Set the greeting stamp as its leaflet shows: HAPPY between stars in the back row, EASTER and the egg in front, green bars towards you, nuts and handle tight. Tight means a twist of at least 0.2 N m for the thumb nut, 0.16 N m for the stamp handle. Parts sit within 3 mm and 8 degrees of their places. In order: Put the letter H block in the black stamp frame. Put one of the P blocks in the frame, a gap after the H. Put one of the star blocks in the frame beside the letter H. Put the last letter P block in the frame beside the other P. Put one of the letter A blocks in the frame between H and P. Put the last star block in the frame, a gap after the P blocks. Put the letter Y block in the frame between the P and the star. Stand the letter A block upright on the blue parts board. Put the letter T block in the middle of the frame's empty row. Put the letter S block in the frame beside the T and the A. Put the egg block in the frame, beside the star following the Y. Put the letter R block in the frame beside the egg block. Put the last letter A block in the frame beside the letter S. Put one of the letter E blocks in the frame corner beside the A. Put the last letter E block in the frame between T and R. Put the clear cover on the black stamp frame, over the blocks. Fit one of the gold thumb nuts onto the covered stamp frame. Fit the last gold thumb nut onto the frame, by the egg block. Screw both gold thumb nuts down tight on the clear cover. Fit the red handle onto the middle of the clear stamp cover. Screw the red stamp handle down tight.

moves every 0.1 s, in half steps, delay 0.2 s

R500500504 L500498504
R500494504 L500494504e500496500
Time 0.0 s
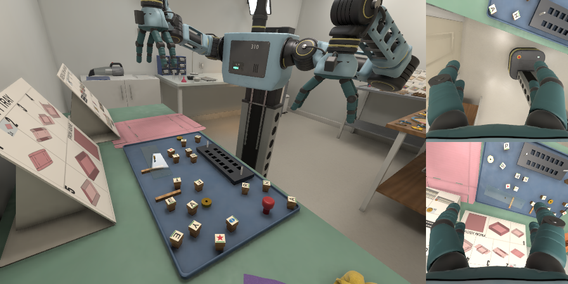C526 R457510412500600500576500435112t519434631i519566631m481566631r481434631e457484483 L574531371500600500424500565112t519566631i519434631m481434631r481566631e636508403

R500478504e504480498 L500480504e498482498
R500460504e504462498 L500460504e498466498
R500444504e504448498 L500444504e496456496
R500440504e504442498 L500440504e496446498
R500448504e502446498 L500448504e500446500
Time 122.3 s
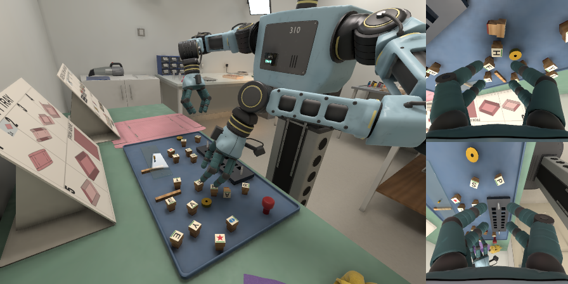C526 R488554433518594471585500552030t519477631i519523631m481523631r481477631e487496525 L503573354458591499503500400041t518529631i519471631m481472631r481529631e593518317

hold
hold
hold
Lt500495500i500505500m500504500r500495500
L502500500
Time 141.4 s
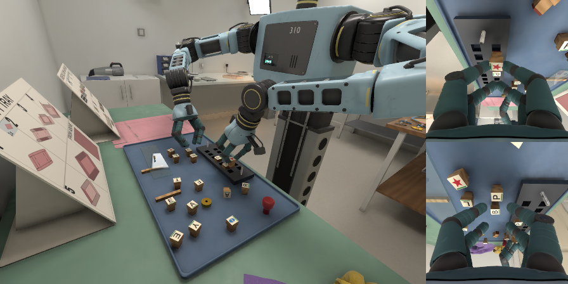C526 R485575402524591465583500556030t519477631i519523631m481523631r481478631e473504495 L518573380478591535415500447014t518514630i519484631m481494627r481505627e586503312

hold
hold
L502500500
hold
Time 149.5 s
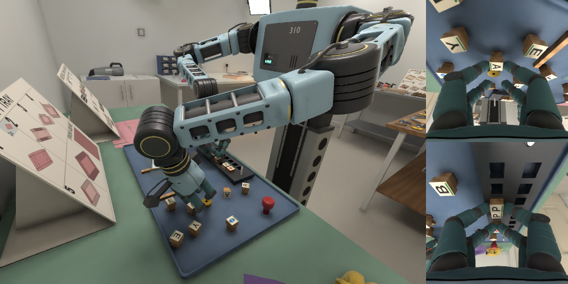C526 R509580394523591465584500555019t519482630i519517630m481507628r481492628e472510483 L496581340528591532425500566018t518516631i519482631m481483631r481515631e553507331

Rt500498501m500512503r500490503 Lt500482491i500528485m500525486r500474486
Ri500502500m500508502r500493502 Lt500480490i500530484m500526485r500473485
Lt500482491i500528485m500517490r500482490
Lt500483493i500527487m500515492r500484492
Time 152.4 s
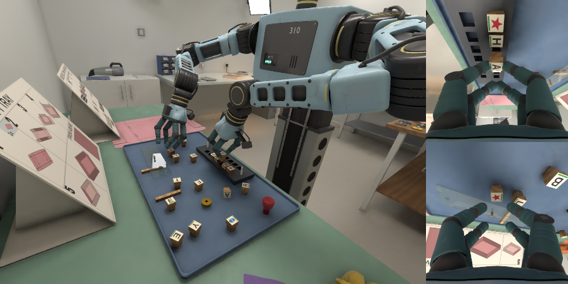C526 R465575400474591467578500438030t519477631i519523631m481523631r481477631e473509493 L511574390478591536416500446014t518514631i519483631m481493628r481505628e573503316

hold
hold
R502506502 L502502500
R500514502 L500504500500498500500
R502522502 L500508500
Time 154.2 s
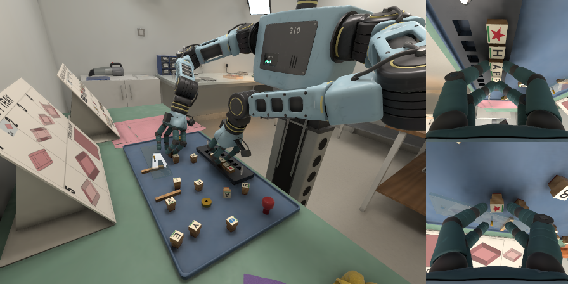C526 R465581400474591467579500438026t519479631i519521631m481521631r481479631e474512492 L511580390477591536416501445015t518514631i519483631m481493628r481505628e573507317

Rt500503500i500499500m500495500r500505500 Lt500505500i500495500m500495500r500505500
Rt500501500m500499500r500501500 Lt500509500i500492500m500489502r500513502
Rt500510496i500483493m500486494r500515494 Lt500506500i500495500m500489502r500513502
Rt500519491i500469484m500473485r500527485 Li500499500m500490502r500512502
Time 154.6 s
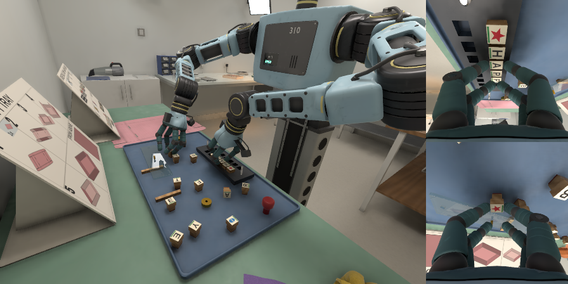C526 R465581400474591467579500438018t519483631i519517631m481515631r481485631e474512492 L511580390477591536416501445022t518518631i519479631m481489628r481509628e573507317

Rt500523488i500465479m500469481r500531481
Rt500520489i500468481m500480487r500520487 Lm500496501r500504501
Rt500520491i500468482m500481489r500519489
hold
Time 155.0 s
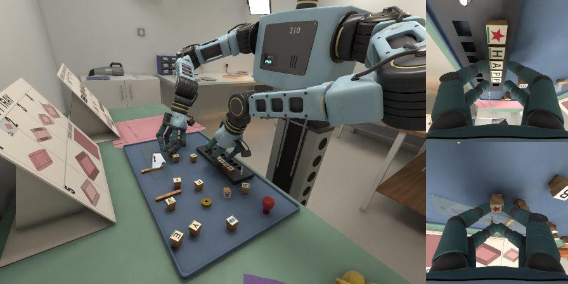C526 R465581400474591467579500438014t519485630i519515631m481505627r481495627e474512492 L511580390477591536416501445030t518523631i519477631m481479630r481521630e573507317

Rt500520491i500467481m500480488r500520488 L502498502
L502486502
L502472500
Ri500468482m500481488r500519488 L499454494500504502500e503472492
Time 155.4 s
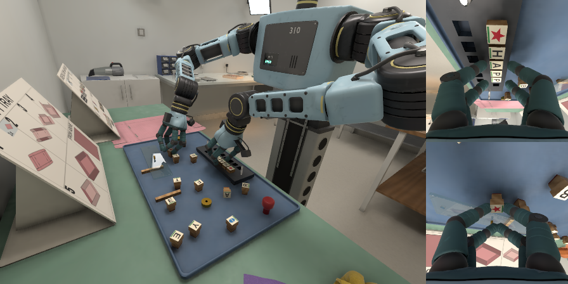C526 R465581400474591467579500438014t519485630i519515631m481505627r481495627e474512492 L511580390477591536416501445030t518523631i519477631m481478631r481522631e573507317

R502496500 L498446480498510502500
R502482500e496488498 L490452451500524500500
R502464502e494480501 L483464419500542500500
R508442501500494502500e493472507 L475478384500558500500
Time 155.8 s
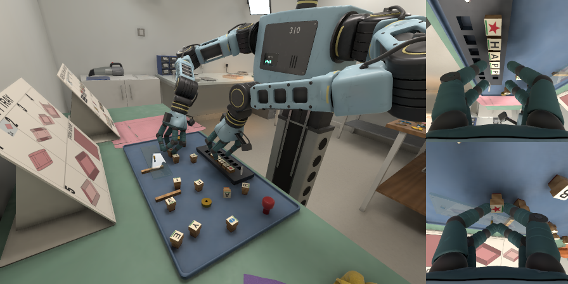C526 R465581400474591467578500438014t519485630i519515631m481505627r481495627e474512492 L511573389478591536415500448030t518523631i519477631m481478631r481522631e574504316

R518428502500484502500e494468515 L470488361500570500500
R549432504500454500500t500519491i500469482m500481489r500518489e497468525 L468494347500576500500
R582446509500420500500e500468534 L465496341500580500500
R616468513500386500500e502472536 L467496339500582500500
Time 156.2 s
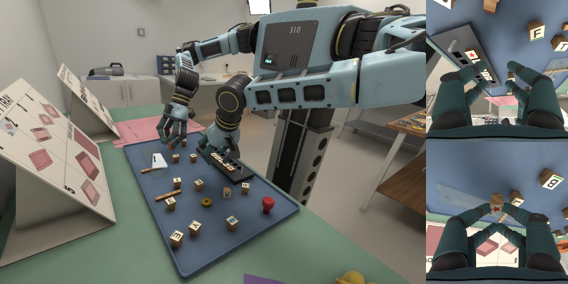C526 R467572400475590465581500442014t519485630i519515631m481505627r481495627e473508493 L507570370490591540403500476030t518523631i519477631m481477631r481522631e577499314

R637484516500366500500 L465498341500580502500
R643496520500360500500 L468498345500578502500
R635506521500366498500 L471502356500572500500
R605522518500396498500 L479510388498556500500
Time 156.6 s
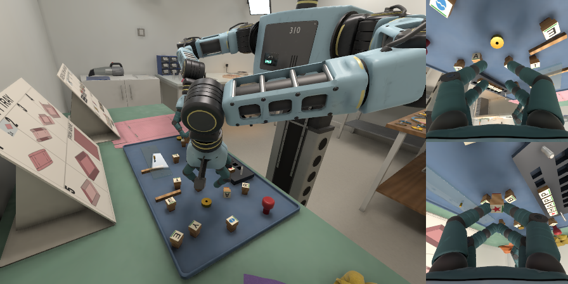C526 R484567402498591458600501497014t519485630i519515631m481505627r481495627e473503499 L502570345508591542402500519030t518523631i519477631m481477631r481523631e572499316

R572536512500428498500 L487520421498540500500
R541544507500460498500 L495526456496524500500
R523540505 L500526480
R510528503 L501520494
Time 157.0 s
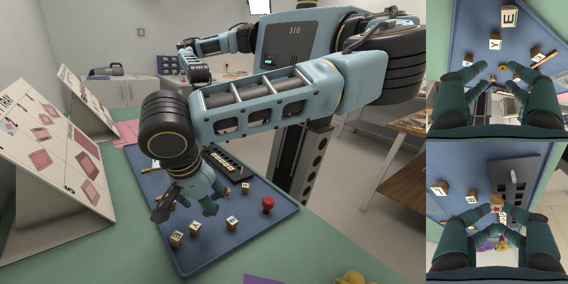C526 R501571404520591463587501549014t519485630i519515631m481505627r481495627e473504498 L498572327520590539412499547030t518523631i519477631m481477631r481523631e560501323

hold
hold
hold
R500500502
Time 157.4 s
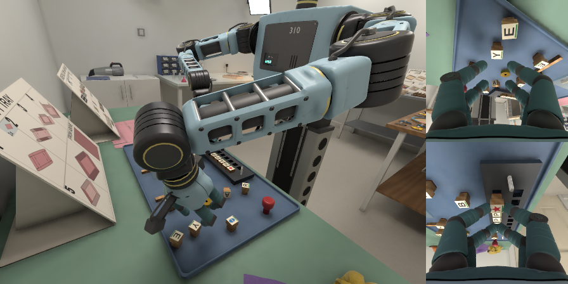C526 R502575404523591465584500554014t519485630i519515631m481505627r481495627e473506496 L498575325521591537414500550030t518523631i519477631m481477631r481523631e557503325

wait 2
R502500502 L504506502
R502502502500498500500 L504514504500502500500
R502508502 L504522504
R502512500 L502528504
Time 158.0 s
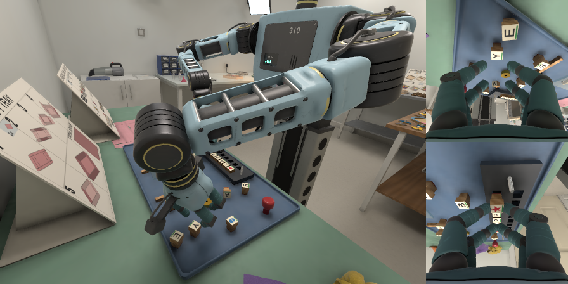C526 R502576405523591464584500554014t519485630i519515631m481505627r481495627e473506496 L498575325521591536414500550030t518523631i519477631m481477631r481523631e557503326

R502516500e499502494 L502526502
R502518502t500519492i500468481e499502494 L502522502
R502518502 L502514502
R502514502
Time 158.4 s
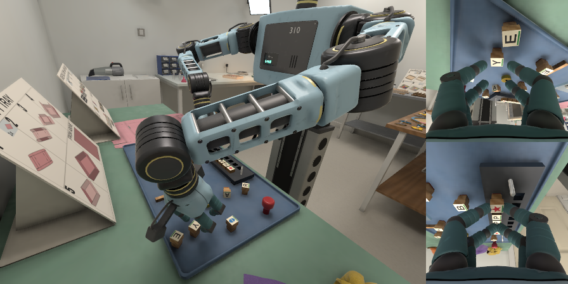C526 R502578404523591465584500554014t519485630i519515631m481505627r481495627e473507496 L498580325522591536414500551030t518523631i519477631m481477631r481523631e556505327

hold
R500504502
hold
Rt500518492i500469482m500482489
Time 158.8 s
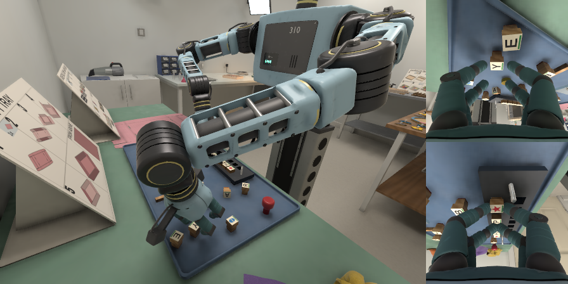C526 R502580405523591465584500554014t519485630i519515631m481505627r481495627e474507495 L498581325522591536414500551030t518523631i519477631m481477631r481523631e556506328

hold
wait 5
Rt500510497i500483493m500491496r500509496 Lt500490500i500505500m500510500r500491500
Rt500501500i500501500m500499500r500499500
R502500500t500498500i500502500m500502500r500498500 Lt500495500i500505500m500505500r500495500
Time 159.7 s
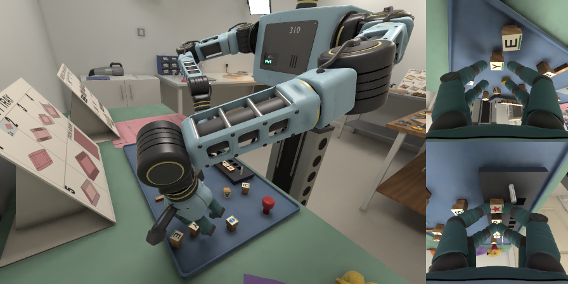C526 R502580405523591465584500554014t519485630i519515631m481505627r481495627e474508495 L498581325521591536414500551030t518523631i519477631m481477631r481523631e556506328

Rt500496500i500504500m500504500r500496500 Lt500497500i500505500m500504500r500496500
Rt500493500i500506500m500510501r500491501 Lt500496499i500508498m500506498r500494498
Rt500492500i500506499m500512502r500488502 Lt500486494i500521491m500520491r500480491
Rt500496500i500504500m500512503r500489503 Lt500478489i500531483m500530483r500470483
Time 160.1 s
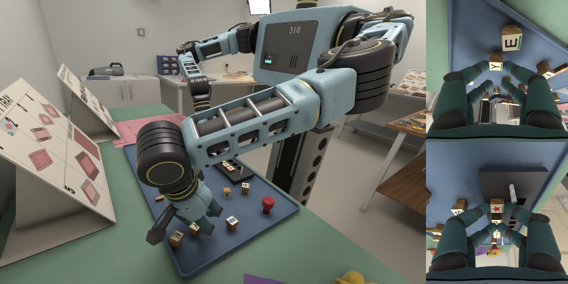C526 R502580405523591465584500554019t519483630i519518631m481507628r481492628e474508495 L498581326521591536414500551018t518516631i519481631m481485631r481515631e556506328

Rr500492502 Lt500480490i500529484m500523486r500477486
Rm500505502r500495502 Lt500482492i500527486m500517490r500483490
Rm500503501r500496501 Lt500484493i500525488m500515492r500485492
Lt500485494i500524489m500514493r500486493
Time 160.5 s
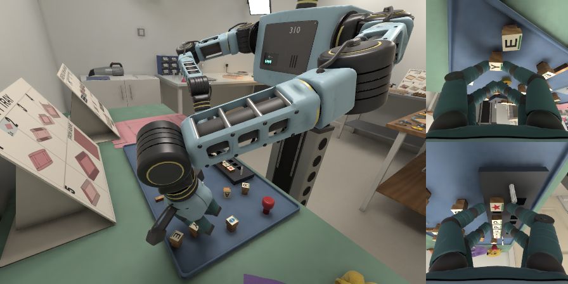C526 R502580404523591465584500554031t519476631i519523631m481520630r481481630e474508495 L498581325521591536414500551013t518513630i519483631m481495627r481505627e556506328

Li500523489m500513493r500487493
R502490502m500501500 Lt500486494
R502476502 Li500522491m500512494r500488494
R502452502 Lt500487495i500521491m500511494r500489494
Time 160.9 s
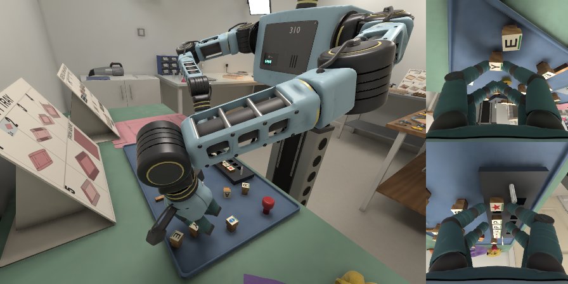C526 R502580404523591465584500554031t519476631i519523631m481522631r481477631e474508495 L498581325521591536414500551014t518513630i519483631m481495628r481506628e556506328

R500426502 Li500520491r500489495
R501402506 L504490502m500510495r500490495
R498388514 L504476502t500488495
R488388538502500500500 L505454506500502500500i500519492
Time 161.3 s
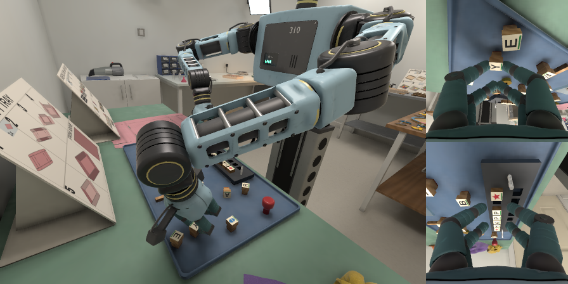C526 R502572405523591465584500554031t519476631i519523631m481523631r481477631e473505496 L498581325521591536414500551014t518514630i519483631m481495628r481506628e556506328

R476396571502500502500 L505436509500506500500m500509495r500491495
R462418605504502502500 L508428531500522500500t500488496r500491496
R453446632506502503500 L511434563500546500500m500509496
R447472649506502503500 L516452601500574500500
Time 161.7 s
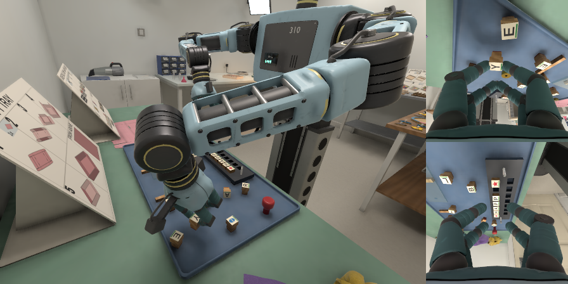C526 R499555411522591465584501554031t519476631i519523631m481523631r481477631e474498504 L498574326522591536415500553014t518514630i519483631m481495628r481506628e557503326

R443488656508502503500 L522472634500600500500t500489496i500518493m500508496
R443496656508502503500 L524488652500616498500t500490496i500516494m500507497r500493497
R447500651508502503500 L525496662500626498500i500515494m500506497r500494497
R455500632 L523498666502630498500t500491497i500514495m500505498r500495498
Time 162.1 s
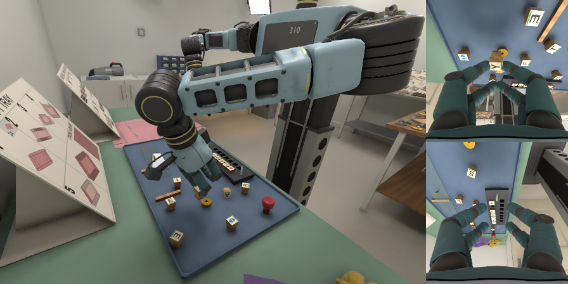C526 R491550434519592467585501552031t519476631i519523631m481523631r481477631e487492525 L501567342534591524443500582014t518514631i519483631m481494628r481506628e557499325

R466500603506500501500 L521498667502630498500t500492497
R478500569e546494529 L519498667502630498500i500513495m500504498r500496498
R488500536504500502500e521500512 L517500665500630500500
R496500515e507504505 L514502659500624500500i500512495
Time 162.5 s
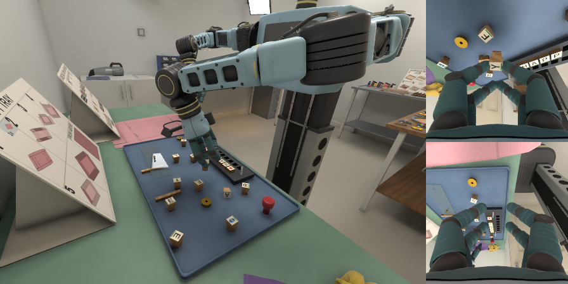C526 R483550454518593469585500552031t519476631i519523631m481523631r481477631e503488539 L504567367542591495510501600015t518514631i519483631m481494628r481506628e548498333

L513506647500614500500m500503498r500497498
L512516621502592500500
L510532583502564500500i500513495m500504498r500496498
L506540548502538500500t500491497i500515495m500506498r500494498
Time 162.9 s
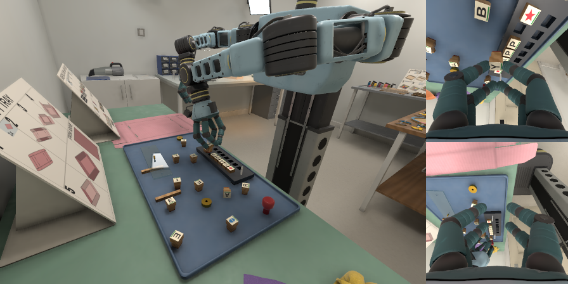C526 R482550457518594471586500552031t519476631i519523631m481523631r481477631e506488540 L505568391530590470570501572015t518514631i519483631m481494628r481507628e537497349

L505542522t500490496i500516494m500507497r500493497
L503532508i500517494
Li500516494
L502508502m500506497r500494497
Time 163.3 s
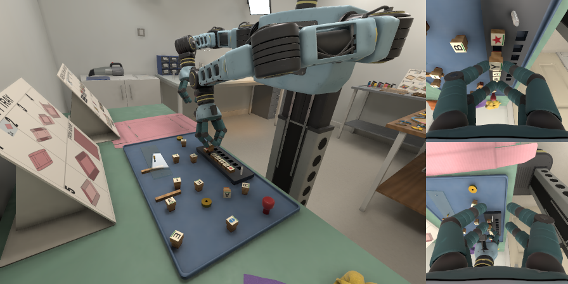C526 R482550457518594471586500552031t519476631i519523631m481523631r481477631e506488540 L506574399524590464584500555015t518514631i519483631m481494628r481506628e534500359

hold
hold
Lt500491497i500515495
Lr500495498
hold
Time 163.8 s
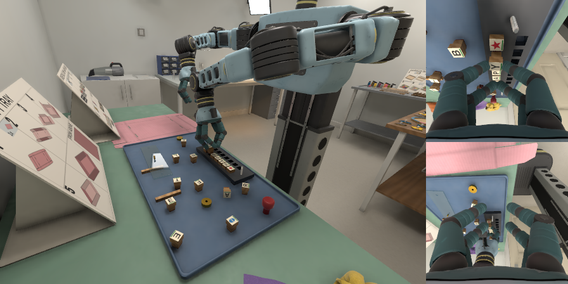C526 R482550457518594471586500552031t519476631i519523631m481523631r481477631e506488540 L505575400523590464584500554015t518514631i519483631m481494628r481506628e534501360

Lm500505498
L504500496
Lt500492497i500513495m500504498r500496498
hold
Lt500493497i500512495m500503498
Lr500497499
hold
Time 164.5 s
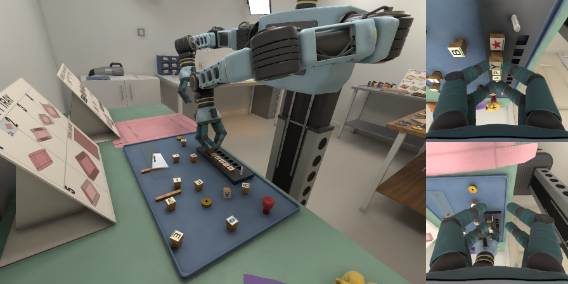C526 R482550457518594471586500552031t519476631i519523631m481523631r481477631e506488540 L506575399523590464584500554015t518514631i519483631m481494628r481507628e534501359

Lt500491497i500514495m500506498r500495498
Lt500489496i500518493m500509496r500491496
L502500500
L504502502
L504508502t500490496i500517493m500507496r500493496
L504512502i500516494m500507497r500494497
L502516500t500491496m500506497
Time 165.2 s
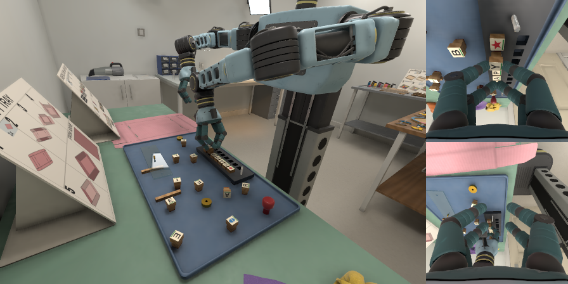C526 R482550457518594471586500552031t519476631i519523631m481523631r481477631e506488540 L506576400523590464584500554014t518513631i519483631m481494628r481506628e534501359

L502518500i500515494
L502516498
L504514500t500490497i500517494m500507497r500493497
Lt500489496i500518493m500509496r500491496
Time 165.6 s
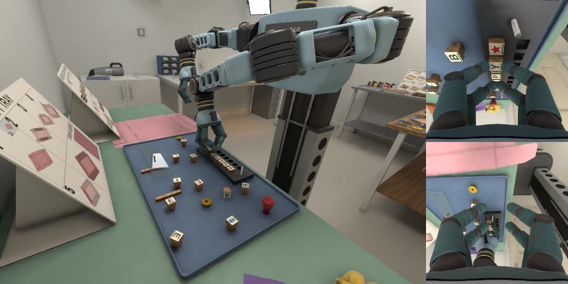C526 R482550457518594471586500552031t519476631i519523631m481523631r481477631e506488540 L506578400523590464584500554015t518513630i519483631m481494628r481506628e534502360

Li500519492m500509495r500491495
Li500518493m500509496r500491496
L502500498t500490496i500517493m500507496r500492496
Li500516494m500507497r500493497
Lm500506497r500494497
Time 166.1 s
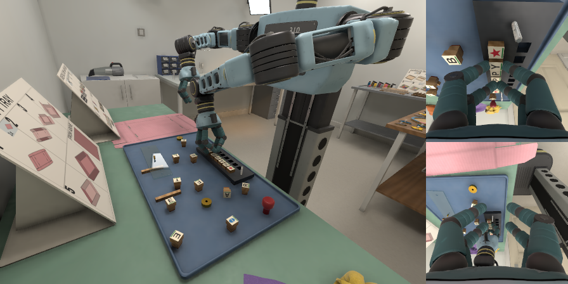C526 R482550457518594471586500552031t519476631i519523631m481523631r481477631e506488540 L506580400523590464584500554014t518514631i519483631m481495628r481506628e534503360

Lt500493497i500512496m500505498r500495498
L502500500t500498499i500504499m500502499r500498499
Lt500501500i500499500m500499500r500501500
Lt500503500i500497500m500497500r500503500
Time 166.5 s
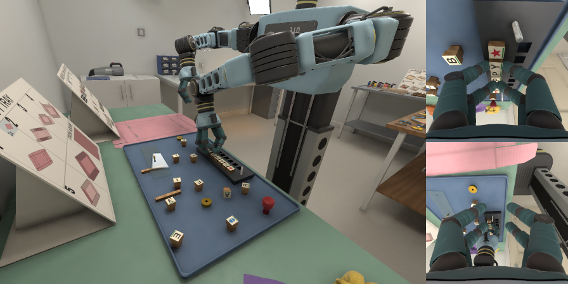C526 R482550457518594471586500552031t519476631i519523631m481523631r481477631e506488540 L506580400523590464584500554015t518514631i519483631m481494628r481506628e534503360

Lt500505500i500495500m500495500r500505500
Lt500509500i500492500m500488502r500512502
Lt500506500i500495500m500487502r500512502
Li500499500m500489502r500510502
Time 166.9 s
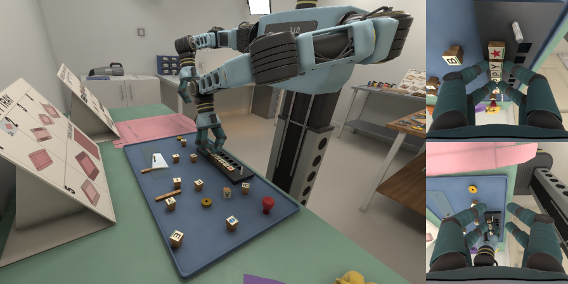C526 R482550457518594471586500552031t519476631i519523631m481523631r481477631e506488540 L506580400523590464584500554021t518517631i519480631m481492628r481509628e534503360

Lm500493501r500507501
Lm500496501
hold
hold
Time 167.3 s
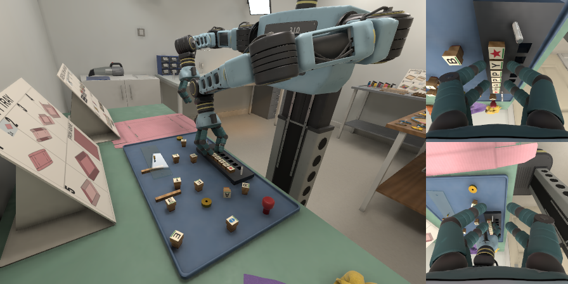C526 R482550457518594471586500552031t519476631i519523631m481523631r481477631e506488540 L506580400523590464584500554031t518523631i519476631m481479630r481520630e534503360

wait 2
L504498500
L504486500
L502474498500498500500
L501464494502484502500
L498464486507466505500
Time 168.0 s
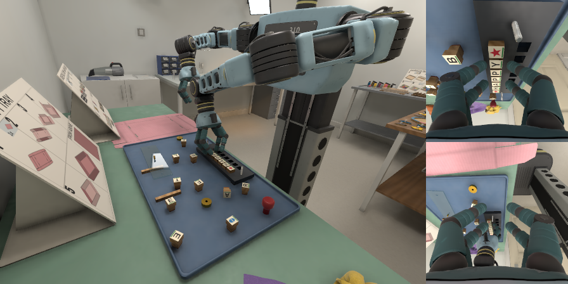C526 R482550457518594471586500552031t519476631i519523631m481523631r481477631e506488540 L506579400523591464584500554030t518523631i519477631m481477631r481523631e534503360

L497470470512432513500
R504498498 L495480456516402520500
L496488444517378526500
L499490438516364532500
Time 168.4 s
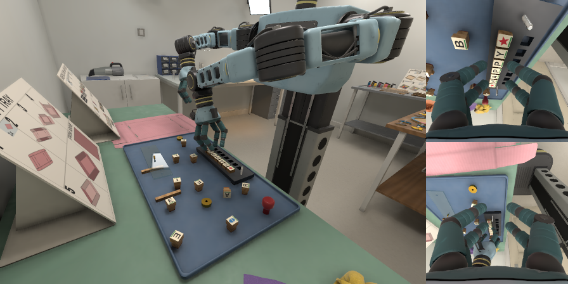C526 R482550457518594471586500552031t519476631i519523631m481523631r481477631e506488540 L505574397526593473570501572030t518523631i519477631m481477631r481523631e535501356

L505492435508358535500
L511492436502354536500
L517492438496354537500
L521492441490354533500
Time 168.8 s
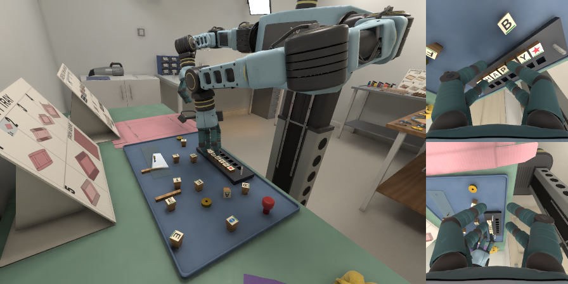C526 R482550456518594471586500552031t519476631i519523631m481523631r481477631e506488540 L505573388519598498504501600030t518523631i519477631m481477631r481523631e545501338

L526492445481354530500
R502500500 L528492448475354527500e535488470
L529494454470354522500
L529494458466354516500
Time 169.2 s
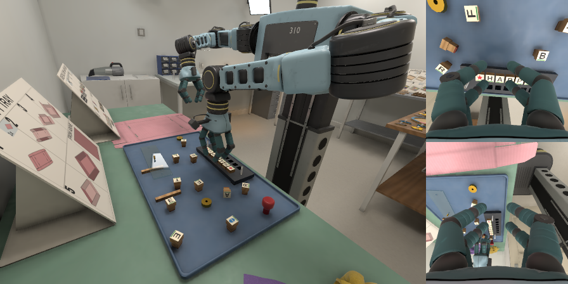C526 R482550457518594471586500552031t519476631i519523631m481523631r481477631e506488541 L507572379500600499431501572030t518523631i519477631m481477631r481523631e557500325

L528494465463352508500
L526494467462352500500
L523494471463354492500
L521494473464354484500e460508537
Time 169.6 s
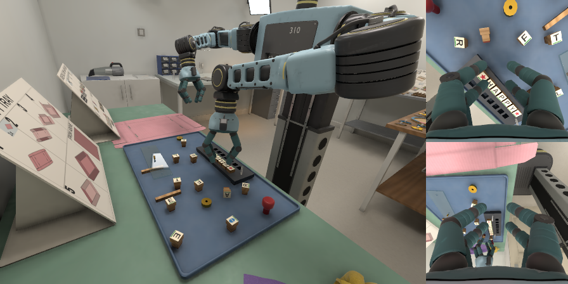C526 R482550457518594471586500552031t519476631i519523631m481523631r481477631e506488540 L512571372500598480400501500030t518523631i519477631m481477631r481523631e558500324

L519496476467354476500e460498537
L516496478470354471500e463486532
L509494477478354466500e476496523
L505494475486354463500e491496509
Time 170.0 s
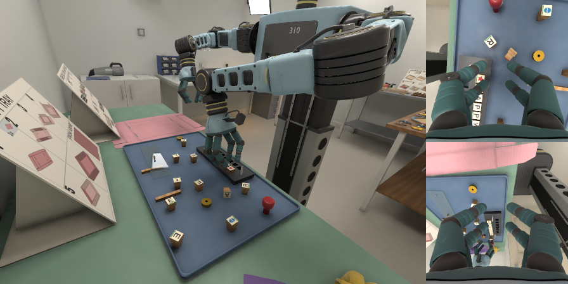C526 R482550457518594471586500552031t519476631i519523631m481523631r481477631e506488540 L515570367529592473431501428030t518523631i519477631m481477631r481523631e553502329

L503494473494354462500e506504495
L501496470500354464500
L500496466508354465500
L500498462516354466500
